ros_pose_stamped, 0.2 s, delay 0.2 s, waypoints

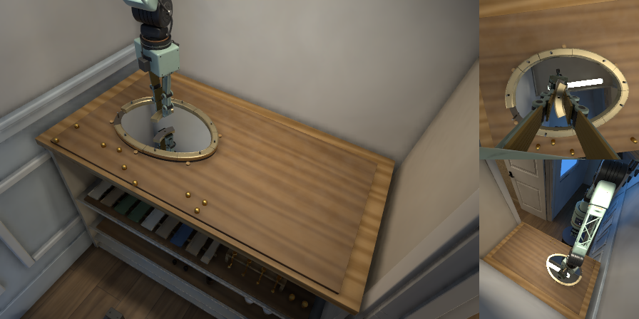R 861 138 98, 0 -1 -100, -26 -97 1, 26. Base. Camera 168 -455 817, 63 25 -73, 47 -88 10
pose: {position: {x: 0.8613, y: 0.1382, z: 0.0984}, orientation: {x: 0.992, y: -0.129, z: 0.003, w: 0.006}}
gripper: {position: 0.0263}
base: {forward: 0.0000, left: 0.0000, turn_left: 0.000}

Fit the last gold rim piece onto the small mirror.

pose: {position: {x: 0.8306, y: 0.2087, z: 0.0994}, orientation: {x: 1.000, y: 0.024, z: 0.000, w: 0.002}}
gripper: {position: 0.0157}
base: {forward: -0.0004, left: 0.0000, turn_left: 0.000}
